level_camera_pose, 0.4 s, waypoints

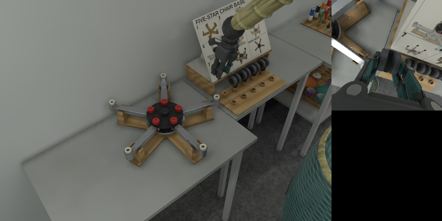R 203 847 1077, -11 98 13, 76 0 65, 41. Camera 1033, -3 71 70, 100 4 0
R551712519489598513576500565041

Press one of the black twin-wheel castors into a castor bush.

R513711506486598511562500578031
